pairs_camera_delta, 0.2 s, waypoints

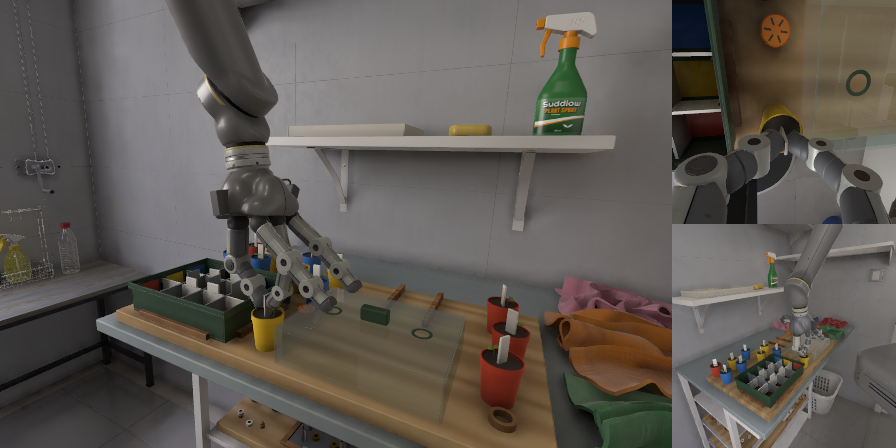R -99 99 481, 11 99 11, 85 -4 -53, 0, tips 0 -12 176, 30 125 157, 0 11 178, -30 123 159. Base. Camera 294, 3 -98 -19

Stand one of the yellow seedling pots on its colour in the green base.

position x=+0 y=-2 z=+0 grip=-1 thumb thumb_x=+0 thumb_y=+4 thumb_z=-2 index index_x=+0 index_y=-3 index_z=+3 middle middle_x=+0 middle_y=-8 middle_z=-4 ring ring_x=+0 ring_y=+0 ring_z=-1 | base forward=+0 left=+0 turn_left=+0.0
